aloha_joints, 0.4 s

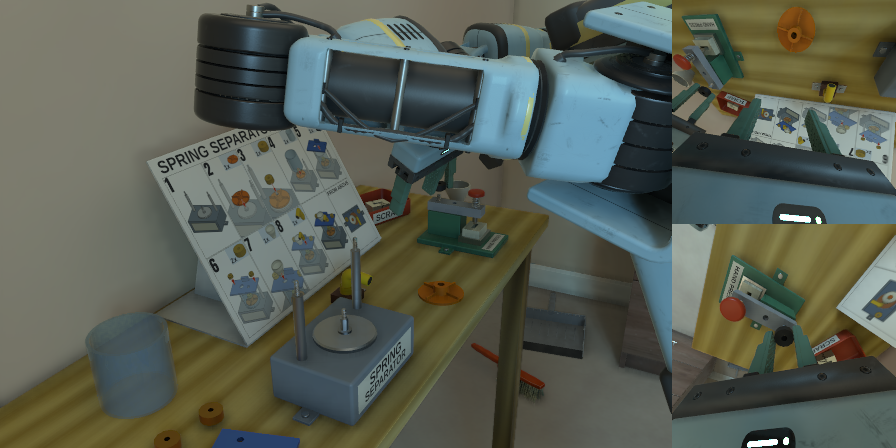R joints 113 23 -92 93 -93 87 -78, 510 -73 111, 0 0 -100, 53 85 0, 26. L joints 129 45 -104 141 -115 73 -78, 404 126 166, 43 -17 -89, 4 98 -17, 62. Torso joints 419. Base. Camera -155 798 493, 68 -62 -39, -69 -72 -4
[2.245, 0.780, -1.813, 2.464, -2.008, 1.282, -1.366, 0.56, 1.966, 0.395, -1.604, 1.624, -1.620, 1.518, -1.357, 0.23, 0.419, 0.000, 0.000, 0.000]

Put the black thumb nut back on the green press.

[2.245, 0.780, -1.813, 2.464, -2.008, 1.282, -1.367, 0.56, 1.965, 0.397, -1.608, 1.626, -1.623, 1.512, -2.266, 0.19, 0.419, 0.000, 0.000, 0.000]
